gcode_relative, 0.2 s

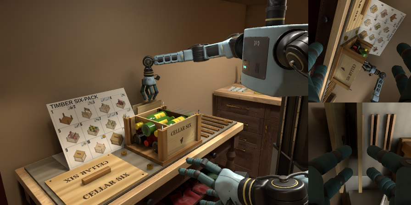R 511 -500 186, 1 1 -100, -70 72 0, 19, tips 19 -18 131, 19 18 131, -19 18 131, -19 -18 131. L 390 330 166, 61 -73 -31, 48 3 87, 100, tips 19 58 131, 19 -58 131, -19 -58 131, -19 58 131. Base. Camera 507 841 533, -2 -96 -27, -100 3 -3

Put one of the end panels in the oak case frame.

T1 G91 G1 X0.3 Y0.0 Z-0.6 A-0.2 B0.2 C0.1 S19.4
T2 G91 G1 X0.0 Y0.0 Z0.0 A0.0 B0.0 C0.0 S100.0
